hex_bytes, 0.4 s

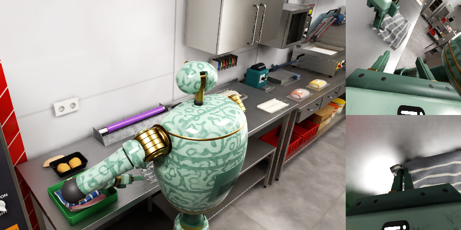R -143 1091 1348, 0 100 -1, 74 1 68, 6. L -163 999 1141, 66 43 61, 75 -41 -52, 71. Base. Camera 1105, 1 48 88, 100 -3 0

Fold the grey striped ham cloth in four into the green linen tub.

7FB831801800800800EF68008008008008008005B7800800800
